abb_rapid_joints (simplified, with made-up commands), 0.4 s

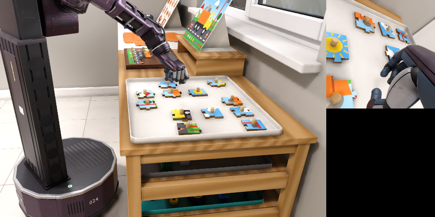R joints 61 122 -97 117 42 -49 99, 199 -583 805, 3 0 -100, 27 -96 1, 12, tips 14 22 91, 14 57 92, 5 36 62, -9 34 55, -18 33 50. Torso joints 557. Base. Camera -492 -1239 1161, 63 65 -43, 73 -69 2
MoveAbsJ [60.9,121.8,-96.7,116.6,42.5,-49.1,99.1], v10, fine, tool0;
g_MoveTo 12.0;
Set_thumb [14.3,22.1,90.5];
Set_index [14.2,57.2,91.6];
Set_middle [5.1,36.3,62.2];
Set_ring [-8.6,33.5,55.5];
Set_little [-18.3,32.9,50.1];
Set_torso [557.4];
Set_base [0.0,0.0,0.0];

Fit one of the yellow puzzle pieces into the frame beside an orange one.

MoveAbsJ [59.9,119.9,-98.5,99.0,54.2,-51.8,102.5], v300, fine, tool0;
g_MoveTo 12.3;
Set_thumb [14.2,21.3,90.3];
Set_index [13.9,57.8,91.5];
Set_middle [5.1,36.5,61.7];
Set_ring [-8.7,33.5,55.4];
Set_little [-18.1,32.8,50.2];
Set_base [-0.1,-0.1,0.0];
